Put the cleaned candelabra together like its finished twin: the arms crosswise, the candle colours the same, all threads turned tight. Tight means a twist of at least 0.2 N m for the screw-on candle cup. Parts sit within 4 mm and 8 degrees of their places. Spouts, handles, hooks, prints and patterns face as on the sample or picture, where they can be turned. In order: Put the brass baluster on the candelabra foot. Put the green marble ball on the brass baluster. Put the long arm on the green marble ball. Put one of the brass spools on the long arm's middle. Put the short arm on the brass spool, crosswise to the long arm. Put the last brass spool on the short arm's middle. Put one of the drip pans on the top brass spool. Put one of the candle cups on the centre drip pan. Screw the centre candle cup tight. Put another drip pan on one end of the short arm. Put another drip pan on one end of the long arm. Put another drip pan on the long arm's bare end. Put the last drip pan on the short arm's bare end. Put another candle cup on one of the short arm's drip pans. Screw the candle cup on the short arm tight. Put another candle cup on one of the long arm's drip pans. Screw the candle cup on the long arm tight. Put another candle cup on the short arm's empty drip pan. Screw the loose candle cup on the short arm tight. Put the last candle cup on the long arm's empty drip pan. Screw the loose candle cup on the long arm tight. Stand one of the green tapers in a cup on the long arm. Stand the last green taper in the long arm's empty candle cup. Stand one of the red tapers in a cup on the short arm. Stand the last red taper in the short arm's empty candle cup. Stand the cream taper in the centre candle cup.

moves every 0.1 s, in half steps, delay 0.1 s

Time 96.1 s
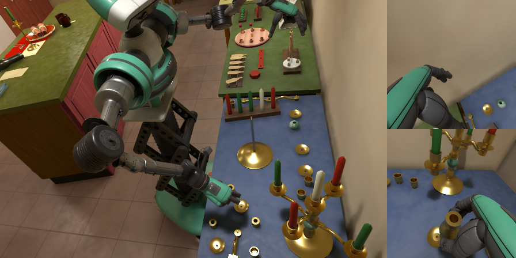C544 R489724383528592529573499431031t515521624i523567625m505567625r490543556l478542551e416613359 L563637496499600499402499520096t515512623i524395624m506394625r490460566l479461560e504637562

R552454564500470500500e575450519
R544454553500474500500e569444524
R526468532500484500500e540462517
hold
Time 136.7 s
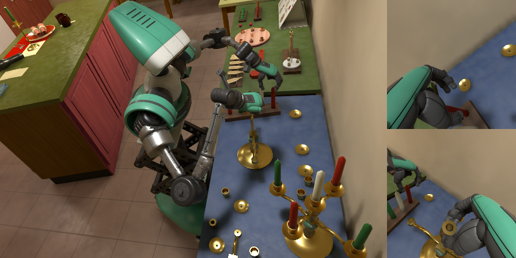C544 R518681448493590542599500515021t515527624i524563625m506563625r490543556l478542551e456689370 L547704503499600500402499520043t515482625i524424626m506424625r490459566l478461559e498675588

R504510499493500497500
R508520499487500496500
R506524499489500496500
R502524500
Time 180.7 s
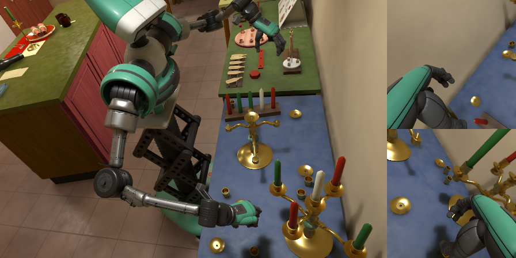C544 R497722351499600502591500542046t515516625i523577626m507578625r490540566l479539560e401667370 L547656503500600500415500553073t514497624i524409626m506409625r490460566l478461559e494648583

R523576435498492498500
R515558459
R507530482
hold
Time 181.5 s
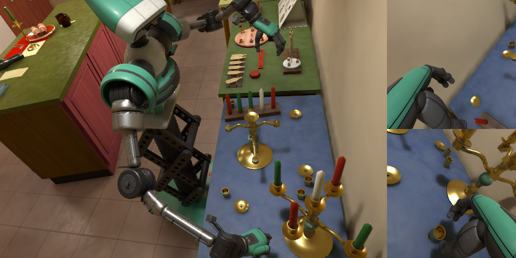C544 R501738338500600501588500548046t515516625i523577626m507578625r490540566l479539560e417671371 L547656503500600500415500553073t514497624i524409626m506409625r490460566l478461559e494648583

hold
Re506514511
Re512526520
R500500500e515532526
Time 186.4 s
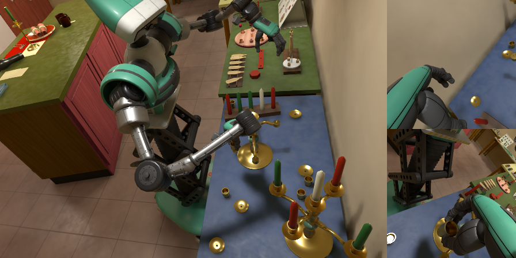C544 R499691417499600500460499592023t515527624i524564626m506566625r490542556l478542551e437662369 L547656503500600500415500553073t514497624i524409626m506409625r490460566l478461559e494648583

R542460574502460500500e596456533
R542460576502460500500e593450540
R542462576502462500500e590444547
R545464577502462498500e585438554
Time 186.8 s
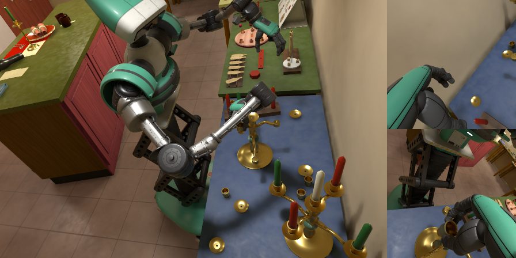C544 R508683432498600500436498577023t515527624i524564626m506566625r490542556l478542551e457653376 L547656503500600500415500553073t514497624i524409626m506409625r490460566l478461559e494648583

R544472573502462498500e578438559
R539488570502464500500e569446565
R530498552502472500500e548462552
R515498528e523480528
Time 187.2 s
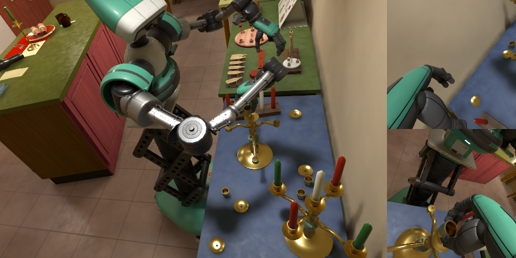C544 R516678446498600500418498557023t515527624i524564626m506566625r490542556l478542551e473641387 L547656503500600500415500553073t514497624i524409626m506409625r490460566l478461559e494648583

hold
hold
hold
hold
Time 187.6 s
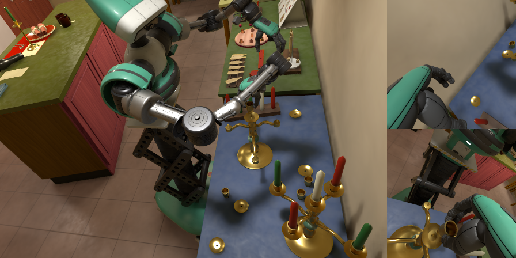C544 R518678450499600501415498552023t515527624i524564626m506566625r490542556l478542551e476639391 L547656503500600500415500553073t514497624i524409626m506409625r490460566l478461559e494648583

R500500500
hold
R502500498
hold
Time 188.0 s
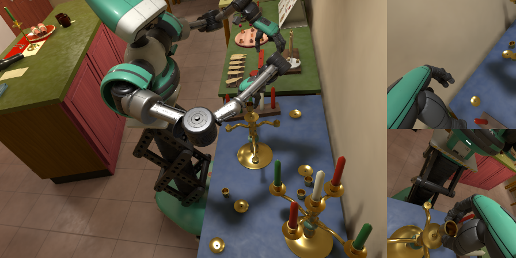C544 R518678450499600501415498552023t515527624i524564626m506566625r490542556l478542551e476639391 L547656503500600500415500553073t514497624i524409626m506409625r490460566l478461559e494648583

hold
hold
R500512498498498500500
R501524494496498501500
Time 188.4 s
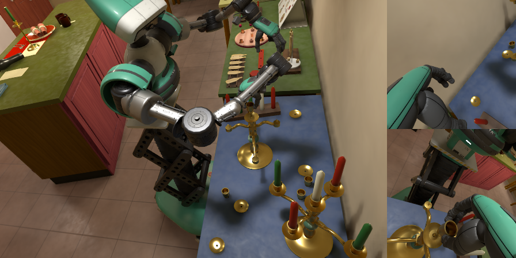C544 R519678449499600501415498552023t515527624i524564626m506566625r490542556l478542551e476639391 L547656503500600500415500553073t514497624i524409626m506409625r490460566l478461559e494648583

R499528494
R500524498
R500520500
R500516500
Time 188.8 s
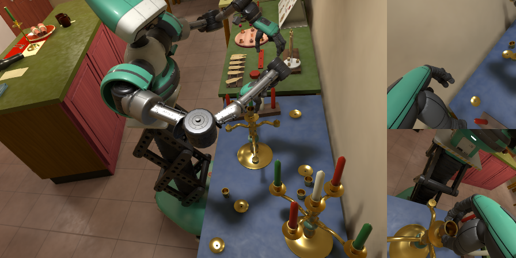C544 R519684449498600499414499551023t515527624i524564626m506566625r490542556l478542551e476641391 L547656503500600500415500553073t514497624i524409626m506409625r490460566l478461559e494648583

hold
hold
hold
R500502500500514500500
R500502500500532500500
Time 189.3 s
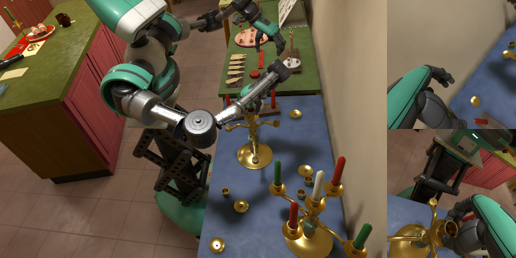C544 R519685448498600499414499551023t515527624i524564626m506566625r490542556l478542551e476642391 L547656503500600500415500553073t514497624i524409626m506409625r490460566l478461559e494648583

R500502500500564500500e465502453
R498502500498590500500
R500502500498606500500
R500502500500610500500
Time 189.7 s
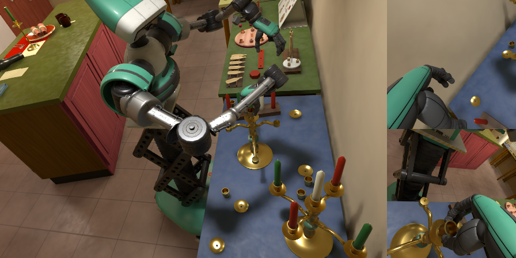C544 R519685449498600499440500580022t515527624i524564626m506566625r490542556l478542551e470642384 L547656503500600500415500553073t514497624i524409626m506409625r490460566l478461559e494648583

R500502500500612498500e423494433
R500502500500610498500
R500502500500610498500
R500502500500610498500
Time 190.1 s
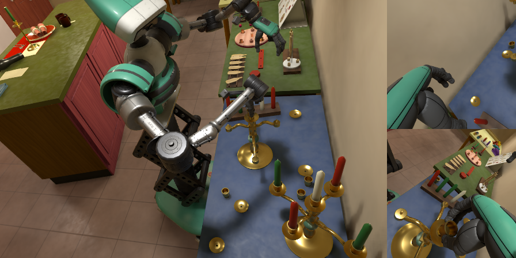C544 R519685449499600499511501599022t515527624i524564626m506566625r490542556l478542551e456642371 L547656503500600500415500553073t514497624i524409626m506409625r490460566l478461559e494648583

R500502498500608498500
R500502498500606500500
R500502498500608500500
R500502498498610498500e530502517
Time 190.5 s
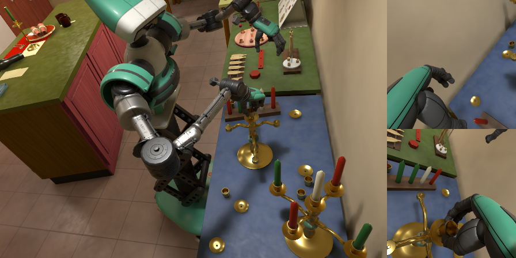C544 R519685449499600499575502566022t514527624i524564626m506566625r490542556l478542551e448639366 L547656503500600500415500553073t514497624i524409626m506409625r490460566l478461559e493648583

R500504498498612498500
R500504498498612498500
R500502498498612498500e581516563
R501502496498606500500
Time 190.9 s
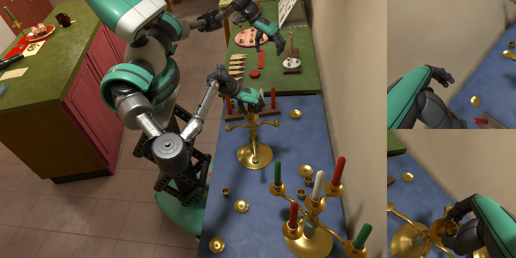C544 R519685449499600500600501497022t515528624i524564626m506566625r490542556l478542551e456641371 L547656503500600500415500553073t514497624i524409626m506409625r490460566l478461559e494648583

R499502496498572500500
R500502498496534501500
hold
hold
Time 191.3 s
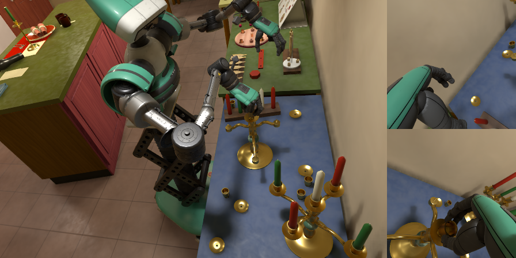C544 R519685449499600500586500449022t515527624i524564626m506565625r490542556l478542551e467644381 L547656503500600500415500553073t514497624i524409626m506409625r490460566l478461559e494648583

hold
R499500496500496500500t501508498i499494498m500497499
R499498496500492500500t500501500i500499500m500499500
R500498498500484500500t500499500i500501500m500501500
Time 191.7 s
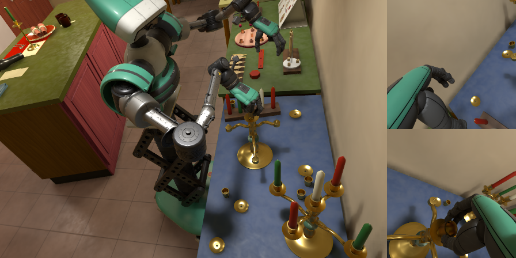C544 R519685449499600499586500449023t515527624i524564626m506565625r490542556l478542551e467643381 L547656503500600500415500553073t514497624i524409626m506409625r490460566l478461559e494648583

R498498498500472500500t499499500i500502500m500502500
R498500498500440502500t499499500i500502500m500503500
R498500500500408502500t499498500i500503500m500503500e432480437
R498498500502388502500t499495500i499507500m500505500r500499502l500499501
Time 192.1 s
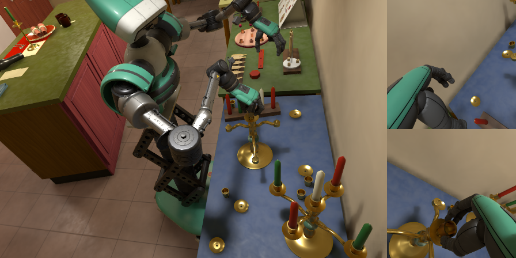C544 R519685449499600499595501469027t515525625i524567626m506568625r490542556l478542551e463643377 L547656503500600500415500553073t514497624i524409626m506409625r490460566l478461559e494648583

R498496500502384500500t500496499r500498506l501498505
R500498500504388499500t500498499i500504499l500499503
R502498500504392499500l501498505
R502498500504394499500t500501500i500499500r500500502l500499504
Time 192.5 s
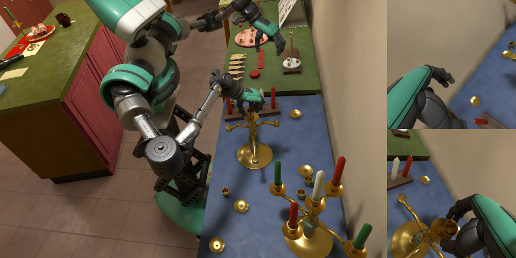C544 R518685449498600498590502543037t515521624i524573626m506572625r490540561l478540555e450639367 L547656502500600500415500553073t514497624i524409626m506409625r490460566l478461559e494648583

R502496500504394499500r500500502
R502496502504392501500r500500502l500500502e536506522
R500498502502388502500r500500502l501500502
R500498502502384500500r500500502
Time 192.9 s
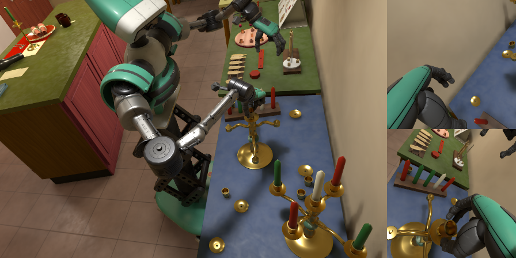C544 R519685448498600499538502592036t515522624i524572626m506572625r490540564l478539558e451640368 L547656503500600500415500553073t514497624i524409626m506409625r490460566l478461559e494648583

R500500502502382500500r500500502
R500500500502384502500e578504569
R500500500502384502500
R500498500500384500500
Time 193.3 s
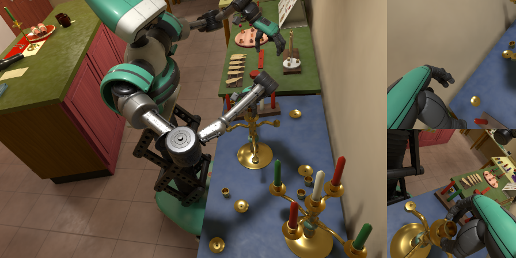C544 R519685449499600500461500592036t515522624i524572626m506572625r490540566l479539560e465642379 L547656503500600500415500553073t514497624i524409626m506409625r490460566l478461559e494648583

R500500502500384500500e566478582
R500500502500412500500e548466560
R502500500498454500500
hold
